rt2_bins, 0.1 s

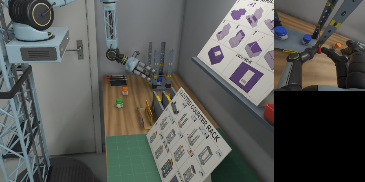R 655 315 915, 85 -20 -49, -2 -93 36, 9, tips 0 -18 175, 30 94 176, 0 15 177, -30 94 177. Base. Camera 349 -1068 1509, 15 88 -45, 99 -15 3

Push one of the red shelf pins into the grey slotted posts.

0 130 128 128 128 128 128 255 128 128 128 128 128 128 128 128 128 128 128 128 128 128 128
